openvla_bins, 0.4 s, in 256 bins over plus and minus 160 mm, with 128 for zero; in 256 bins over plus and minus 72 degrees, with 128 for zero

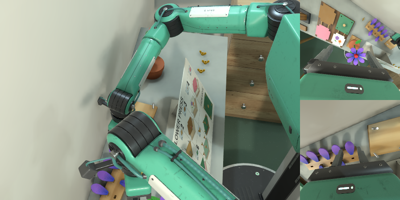R -115 130 1262, -9 60 80, 37 -72 58, 46. L -27 197 721, 0 64 77, -13 -76 63, 110. Base. Camera 1143, 0 -64 -77

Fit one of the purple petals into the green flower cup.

127 134 132 128 125 126 106 128 128 128 128 128 128 255 128 128 128
